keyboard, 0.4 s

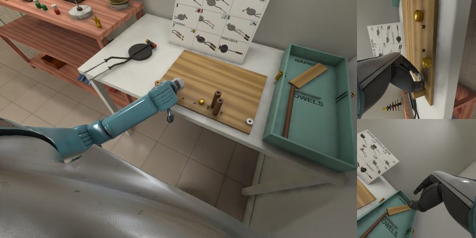R 457 224 312, 12 87 49, 20 -50 84, 12, tips 15 28 124, 15 67 126, 6 44 74. L -46 486 436, -46 72 52, -75 0 -66, 10, tips 15 -29 124, 16 -64 126, 6 -44 67. Base. Head 26 59. Camera 514, 0 86 51, 100 0 0

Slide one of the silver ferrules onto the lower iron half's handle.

L> a15 r58 w1 q6 l8 x10 thumb -1 7 3 index -2 -7 2 middle 0 -1 -3
